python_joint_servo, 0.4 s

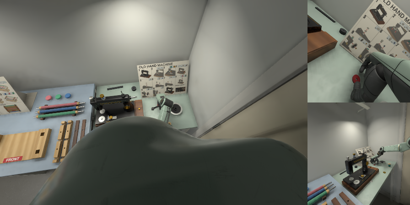R joints 37 6 75 21 -48 -35, 532 -247 13, 0 0 -100, 98 -18 0, 21, tips 22 29 129, 22 84 131, 8 53 89, -13 49 80. Torso joints 821. Base. Camera 90 -23 982, 43 -17 -89, -36 -93 0
arm.servo_j([0.638, 0.096, 1.314, 0.359, -0.842, -0.617])
arm.gripper.move(0.021)
arm.move_thumb(0.022, 0.029, 0.129)
arm.move_index(0.022, 0.084, 0.131)
arm.move_middle(0.008, 0.053, 0.089)
arm.move_ring(-0.013, 0.049, 0.080)
torso.move(0.821)
base.move(0.000, 0.000, 0.000)

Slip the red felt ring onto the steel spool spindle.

arm.servo_j([0.639, 0.117, 1.244, 0.383, -0.809, -0.649])
arm.move_thumb(0.022, 0.028, 0.129)
arm.move_middle(0.008, 0.053, 0.090)
